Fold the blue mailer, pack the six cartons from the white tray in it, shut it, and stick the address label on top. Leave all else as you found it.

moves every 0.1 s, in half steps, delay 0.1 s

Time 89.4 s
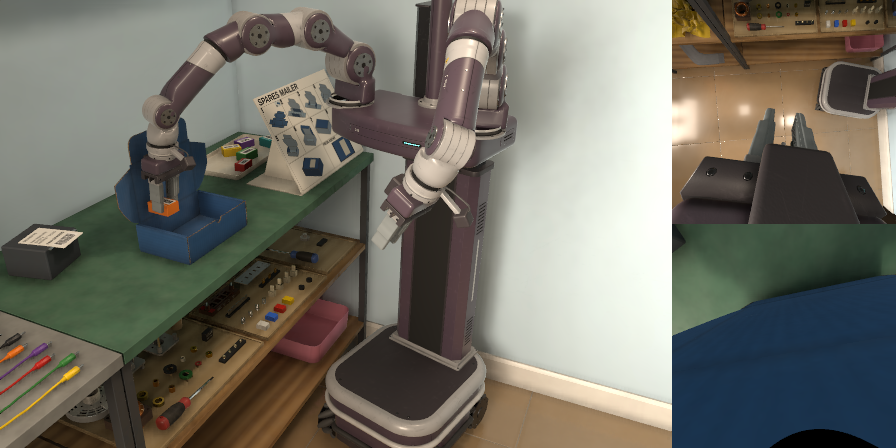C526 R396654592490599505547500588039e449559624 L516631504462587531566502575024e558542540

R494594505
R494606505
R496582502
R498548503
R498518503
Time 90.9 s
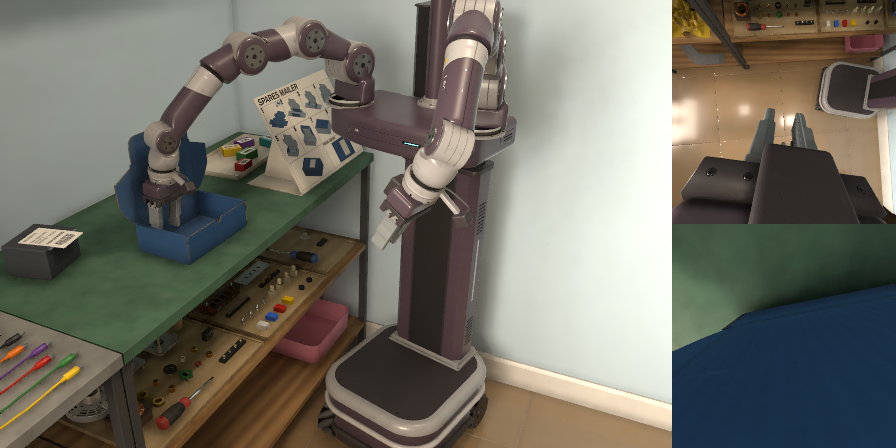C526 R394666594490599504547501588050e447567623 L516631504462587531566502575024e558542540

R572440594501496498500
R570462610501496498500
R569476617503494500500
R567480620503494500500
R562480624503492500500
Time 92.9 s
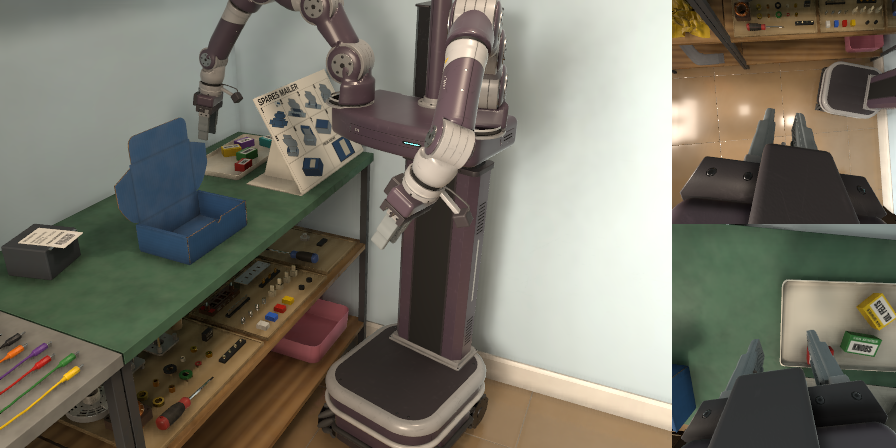C526 R401649713482598501515501599057e454541692 L516631504462587531566502575024e558542540

R533532625502448504500
R538532626502446504500
R539534624500452503500
R537534618500462503500
R525522576502478501500
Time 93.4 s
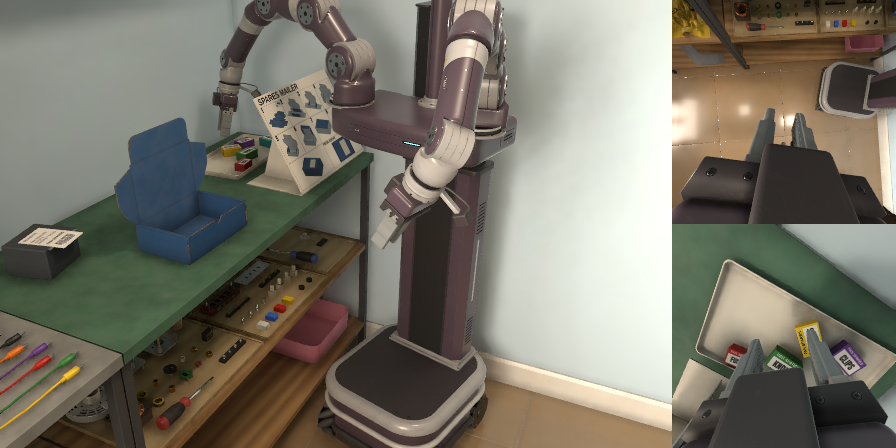C526 R409658745481598493469501595057e458556714 L516631504462587531566502575024e558542540

R513508530
hold
hold
hold
hold
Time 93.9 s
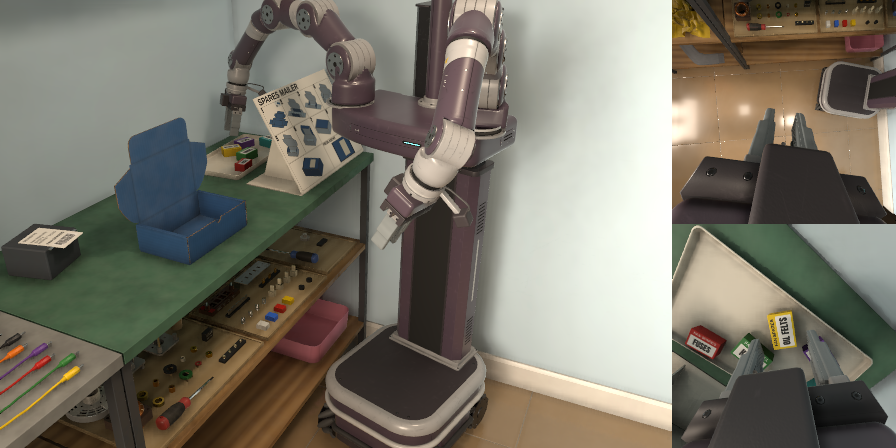C526 R412661755481598491460500592057e460562720 L516631504462587531566502575024e558542540

hold
hold
hold
R502530497500502500500
R504560495500504500500
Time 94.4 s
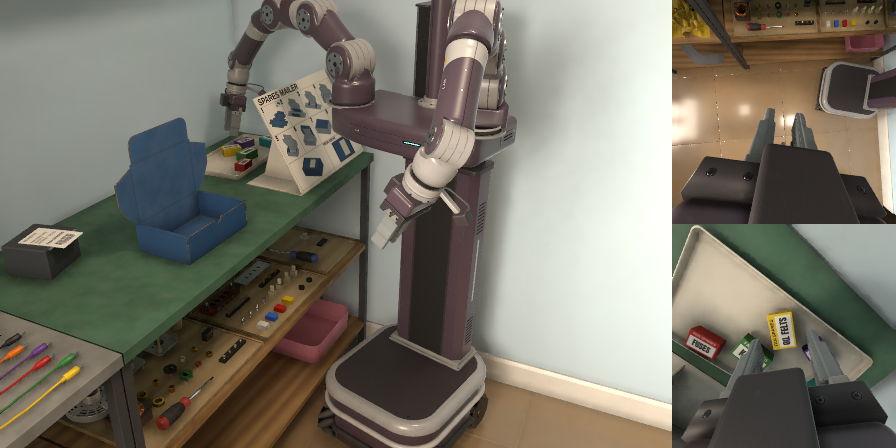C526 R412661755481598492460500592057e459562720 L516631504462587531566502575024e558542540

R502570497
R500558500
R503538500
R503516500
R502502501
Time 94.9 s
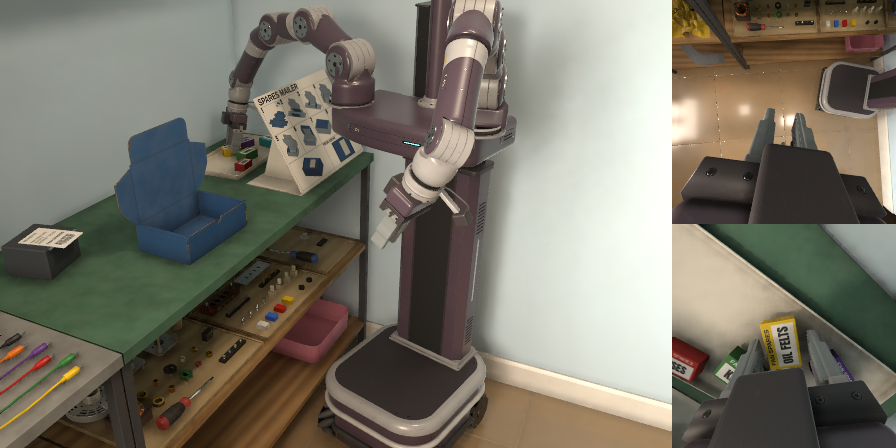C526 R412676754482598491462501592057e457573721 L516631504462587531566502575024e558542540

hold
hold
R503498500500502500471
hold
hold
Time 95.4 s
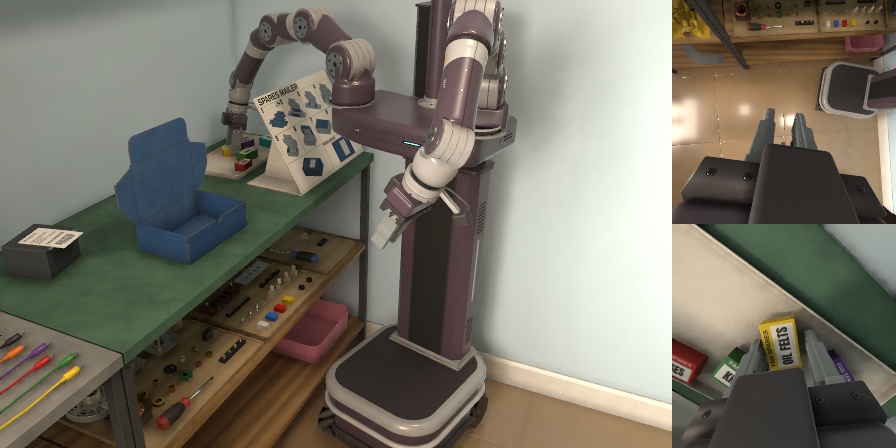C526 R412677754481598492463501593040e457573721 L516631504462587531566502575024e558542540

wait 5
R503496500
hold
hold
hold
R496450485500508500500
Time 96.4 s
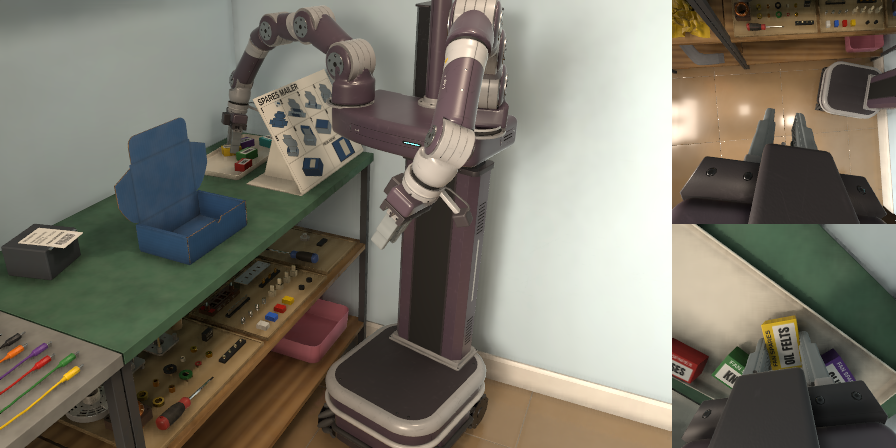C526 R412676754481598492463501593038e458573721 L516631504462587531566502575024e558542540

R488404466500518500500
R478398436500530500500
R470422407500542500500
R469442389498546499500
R471450383498546499500
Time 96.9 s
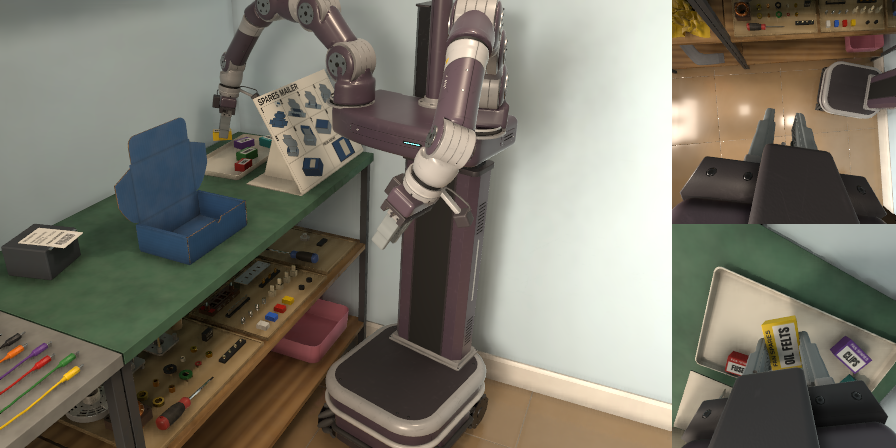C526 R406657739479598498487499599038e457554711 L516631504462587531566502575024e558542540

R477456380497542500500
R484460378497540500500
R493464377498536499500
R501466376498534499500
R512468374498532499500
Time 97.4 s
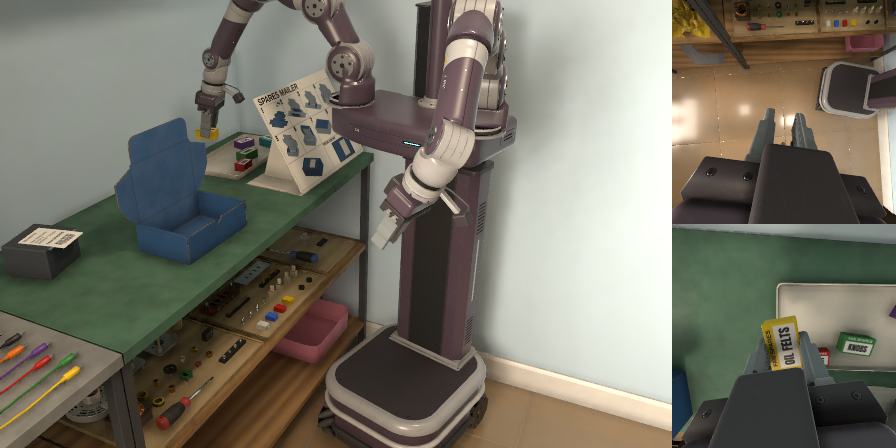C526 R401647708480598506523499597038e455539690 L516631504462587531566502575024e558542540

R528472376498528499500
R547478380497524500500
R562486384497520500500
R571492388498514499500
R576498389500510497500
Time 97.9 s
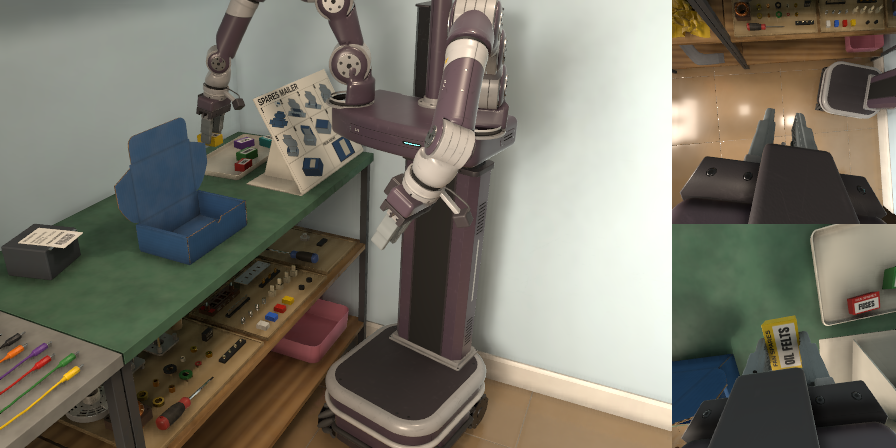C526 R411642677480598510545500590038e461529671 L516631504462587531566502575024e558542540

R571504388498506499500
R559510384
R539514379
R518516373497500498500
R499518372
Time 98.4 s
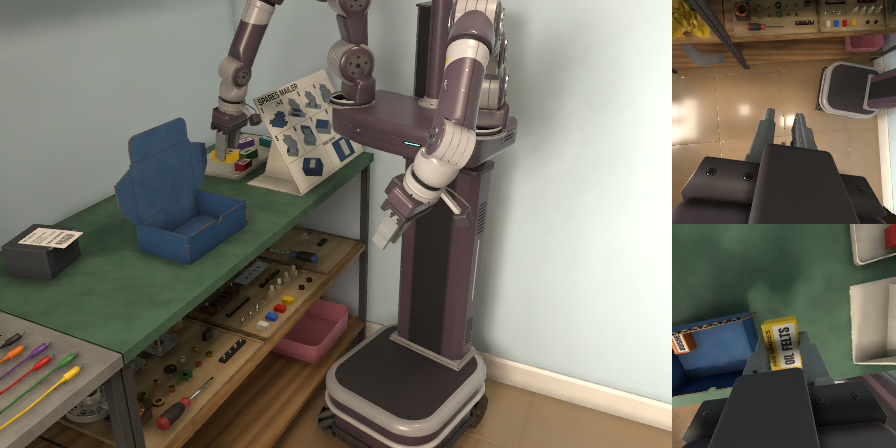C526 R424643646481598511548499588038e471529655 L517631504462587531566502575024e558542540

R483518372
R472516374
R465516376
R460516377
R456518379499498502500
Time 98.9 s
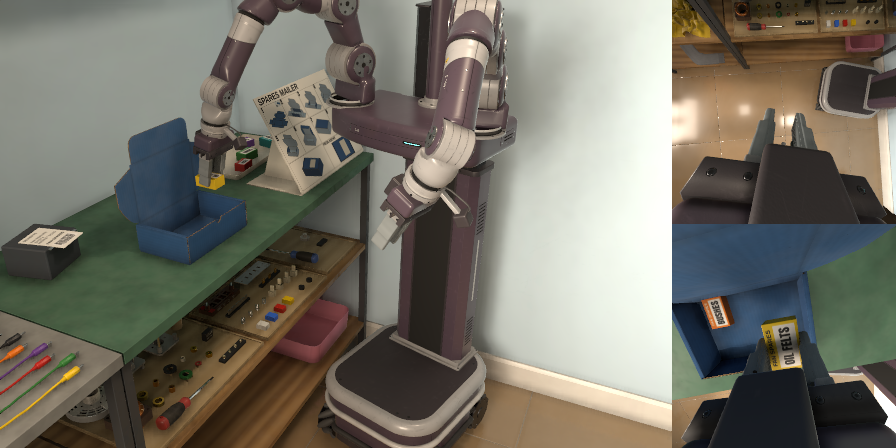C526 R418648614482598511548499588038e466538636 L516631504462587531566502575024e558542540

R455530381
R457546390
R469574422
R482594454496498502500
R493594482
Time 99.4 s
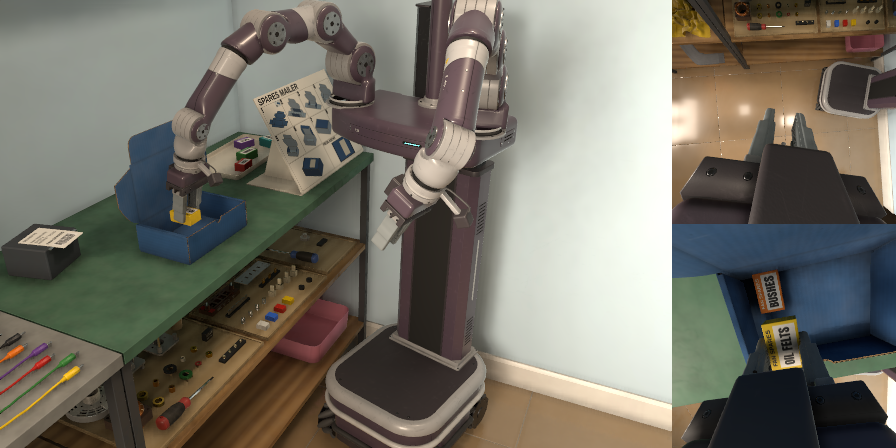C526 R408661588482598511548499588038e458558619 L516631504462587531566502575024e558542540

R498578496
R499548502
R496522505
R495506504
R496504505500500500514
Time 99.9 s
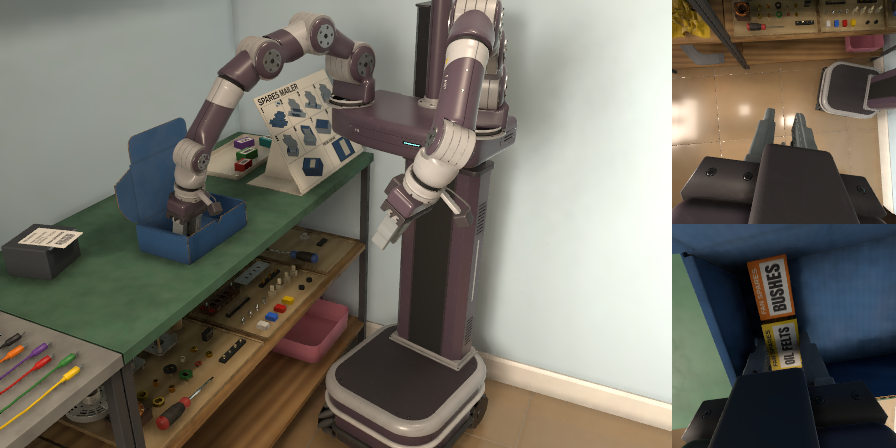C526 R406675586481598510547500588038e455572616 L516631504462587531566502575024e558542540

R499502504500500500511
hold
hold
R500490503
R501446506500502500500
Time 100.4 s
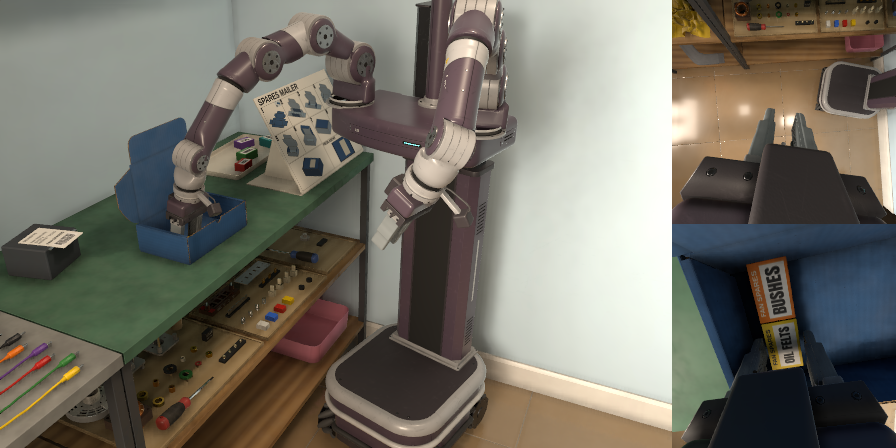C526 R406676587482598510547500588049e454572616 L516631504462587531566502575024e558542540

R506400515500504500500
R519390544500512500500
R534412578501520498500
R544442605501526498500
R547466618500528497500
